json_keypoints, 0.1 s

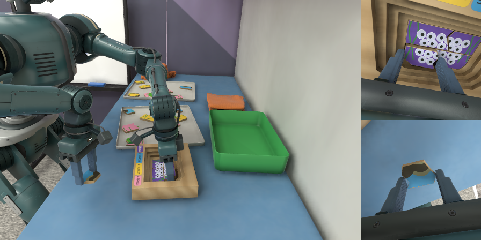R 320 -200 72, 0 0 -100, 0 -100 0, 50. L 510 -66 34, 7 9 -99, -37 93 6, 54. Base. Camera 706 -690 498, -24 88 -42, 96 27 3
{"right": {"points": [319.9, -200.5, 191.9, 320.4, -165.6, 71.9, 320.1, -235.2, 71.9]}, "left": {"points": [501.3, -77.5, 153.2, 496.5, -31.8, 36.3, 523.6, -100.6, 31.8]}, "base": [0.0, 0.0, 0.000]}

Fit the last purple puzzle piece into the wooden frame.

{"right": {"points": [320.0, -200.6, 191.7, 320.4, -170.0, 71.7, 320.2, -231.0, 71.6]}, "left": {"points": [502.2, -74.9, 152.3, 497.6, -37.0, 34.1, 521.0, -96.6, 31.5]}}
